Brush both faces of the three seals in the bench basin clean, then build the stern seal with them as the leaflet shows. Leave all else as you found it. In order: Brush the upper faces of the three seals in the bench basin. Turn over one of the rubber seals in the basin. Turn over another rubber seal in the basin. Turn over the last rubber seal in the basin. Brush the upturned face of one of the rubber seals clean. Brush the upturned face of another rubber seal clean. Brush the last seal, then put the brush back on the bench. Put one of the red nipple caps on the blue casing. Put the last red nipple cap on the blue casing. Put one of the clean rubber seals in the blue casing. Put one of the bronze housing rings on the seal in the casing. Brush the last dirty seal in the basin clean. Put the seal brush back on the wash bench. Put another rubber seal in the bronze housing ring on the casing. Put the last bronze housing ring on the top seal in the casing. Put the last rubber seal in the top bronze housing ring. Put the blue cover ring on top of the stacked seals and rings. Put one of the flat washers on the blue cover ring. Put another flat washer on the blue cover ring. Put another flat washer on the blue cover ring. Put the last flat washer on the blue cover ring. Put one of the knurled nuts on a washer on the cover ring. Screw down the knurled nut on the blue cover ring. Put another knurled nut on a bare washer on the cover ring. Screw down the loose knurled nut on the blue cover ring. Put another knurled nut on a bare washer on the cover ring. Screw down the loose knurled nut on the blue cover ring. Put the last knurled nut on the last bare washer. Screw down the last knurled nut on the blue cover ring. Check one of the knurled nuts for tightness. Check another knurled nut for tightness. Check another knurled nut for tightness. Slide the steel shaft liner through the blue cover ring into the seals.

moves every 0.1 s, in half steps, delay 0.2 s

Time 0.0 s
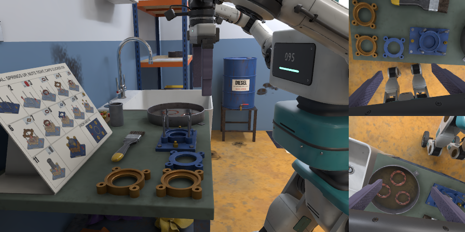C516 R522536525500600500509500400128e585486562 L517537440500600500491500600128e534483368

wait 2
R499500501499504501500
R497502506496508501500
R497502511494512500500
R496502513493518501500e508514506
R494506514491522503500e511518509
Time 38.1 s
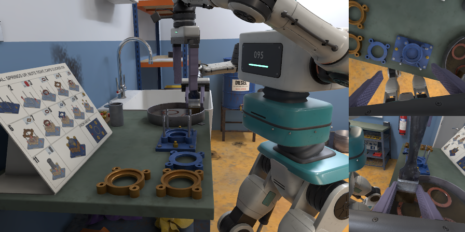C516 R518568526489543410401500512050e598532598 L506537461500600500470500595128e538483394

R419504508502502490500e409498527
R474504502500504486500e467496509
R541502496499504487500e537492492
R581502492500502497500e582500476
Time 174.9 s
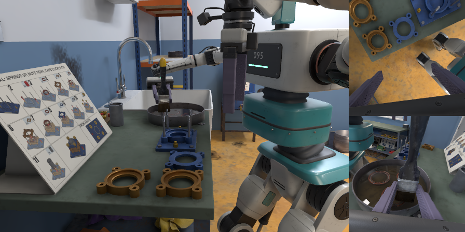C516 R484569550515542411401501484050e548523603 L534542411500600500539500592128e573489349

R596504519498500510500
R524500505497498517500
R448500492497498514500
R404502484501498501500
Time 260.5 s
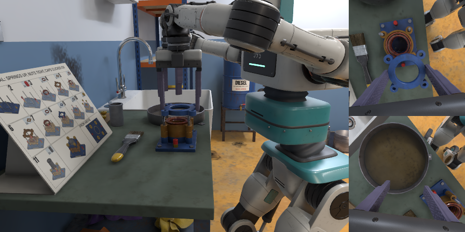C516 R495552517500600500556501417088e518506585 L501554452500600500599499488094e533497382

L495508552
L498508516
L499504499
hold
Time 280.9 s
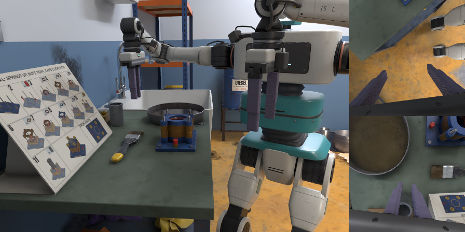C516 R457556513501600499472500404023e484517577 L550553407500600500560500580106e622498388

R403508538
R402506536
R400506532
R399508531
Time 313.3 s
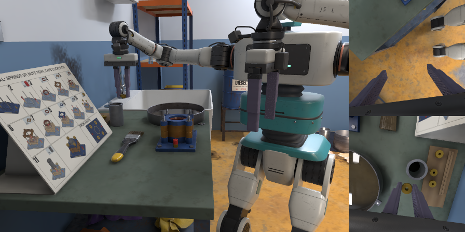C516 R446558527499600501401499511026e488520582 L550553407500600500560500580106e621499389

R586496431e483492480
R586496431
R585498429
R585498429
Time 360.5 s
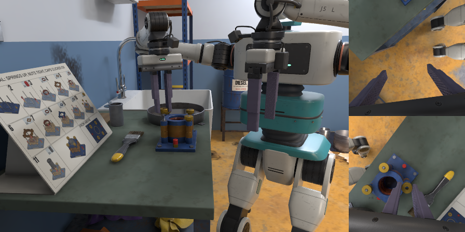C516 R488557458503600492409500459027e470506535 L550553407500600500560500580106e621499388

R500510500
R500512500
R500512500
R500510500
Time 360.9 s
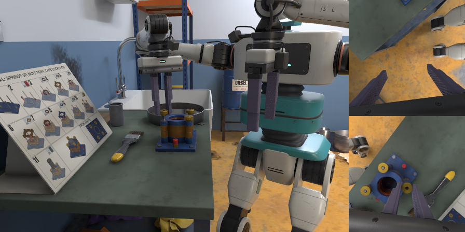C516 R488558458503600492409500459027e470507535 L550553407500600500560500580106e621499388

R500510500
R500510500
R500506500
R500502500
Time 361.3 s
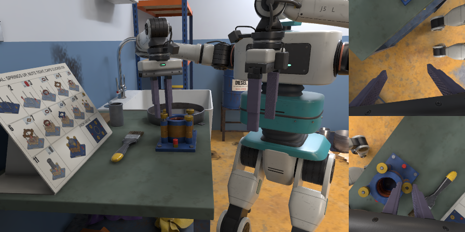C516 R488561458503600492409500460027e470508535 L550553407500600500560500580106e621499388

hold
hold
R500502500500500500510
R500502500500500500507
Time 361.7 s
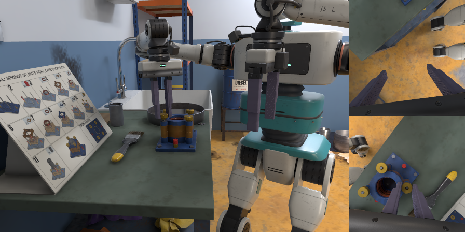C516 R488561458503600492409500459027e470508535 L550553407500600500560500580106e621499388

hold
hold
hold
hold
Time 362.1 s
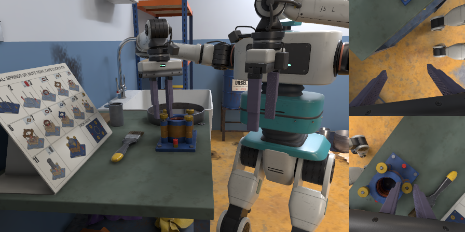C516 R488561458503600492409500459034e470508535 L550553407500600500560500580106e621499388

R503502494504500501500e502488484
R506504486514500506500
R512502475515500507500
R515500466
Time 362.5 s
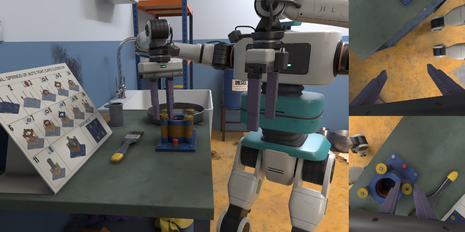C516 R489562457502600495409500460034e470507534 L550552407500600500560500580106e621499388

R513500471
R506500486
hold
R500500500
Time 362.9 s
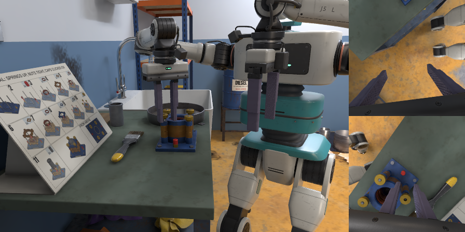C516 R491562451500600500409500460034e471504522 L550553407500600500560500580106e621499388

R500500500500500500466
hold
hold
hold
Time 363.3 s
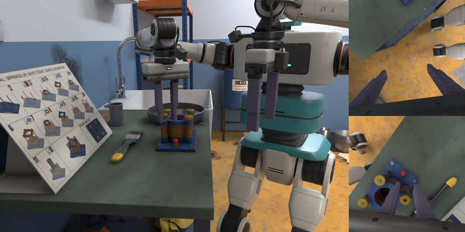C516 R491562451500600500409500460034e471504522 L550553407500600500560500580106e621499388

hold
hold
hold
R499500501
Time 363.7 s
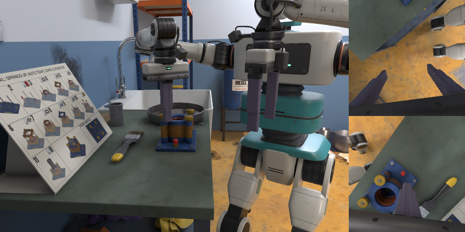C516 R491562451500600500409500460000e471504522 L550553407500600500560500580106e621499388

R487500504
R469500502
R462500509
R466500525
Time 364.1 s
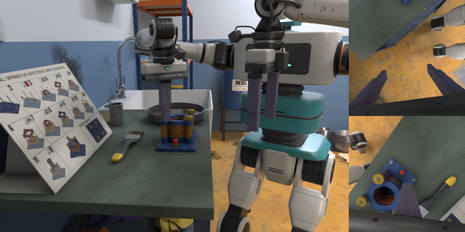C516 R489562451500600500409500459000e471504523 L550553407500600500560500580106e621499388

R474500542
R484500549
R501500544
R523500536
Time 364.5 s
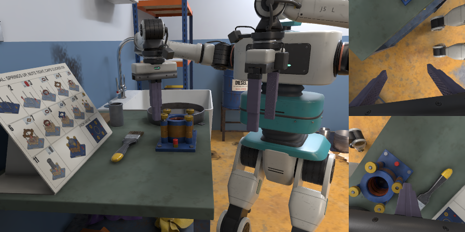C516 R482562456500600499408500460000e470506528 L550553407500600500560500580106e621499388

R542500526
R549498516
R545498498
R536498477
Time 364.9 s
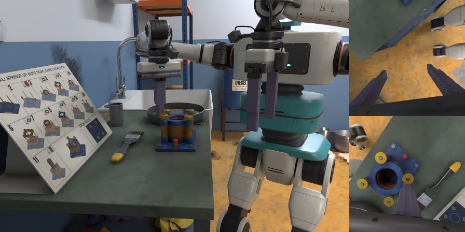C516 R487562464499600500408499460000e470507535 L550552407500600500560500580106e621499388

R526498458e502486459
R516498451
R501498455
R477500461
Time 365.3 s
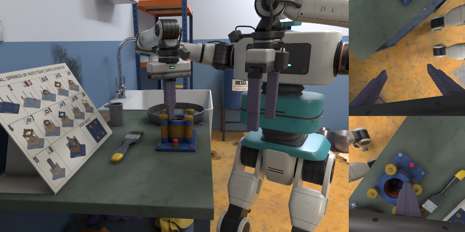C516 R494562459500600501409500460000e470505530 L550552407500600500560500580106e621499389

R458498471
R451498484
R455500502
R464500526
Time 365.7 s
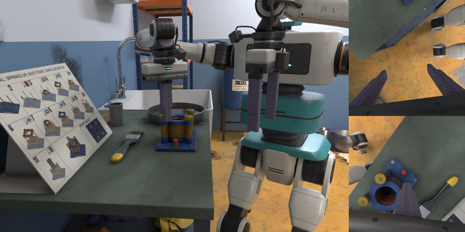C516 R490562451501600500409501460000e471505523 L550553407500600500560500580106e622499388

R474500545
R485500551
R502500542
R523498536
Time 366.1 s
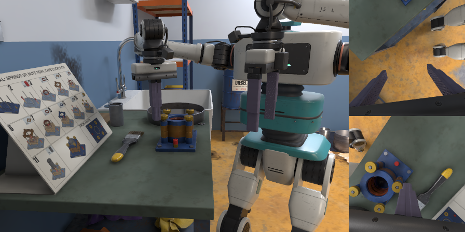C516 R482562457500600499408500460000e470506529 L550553407500600500560500580106e621499388

R542498526
R551498515
R544500499
R537500475e502484470
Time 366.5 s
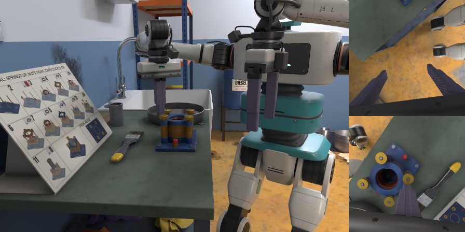C516 R487562464499600500408499460000e470507535 L550552407500600500560500580106e621499388

R526500455e502484459
R515500447
R501500455
R477498464
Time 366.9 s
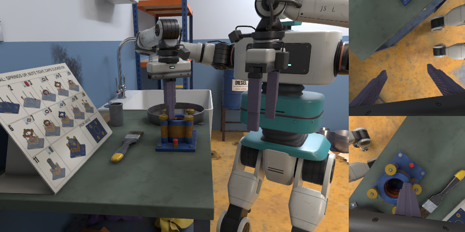C516 R494562459500600501409500459000e470505530 L550553407500600500560500580106e621498389

R457498472
R448498486
R456500503
R463500525
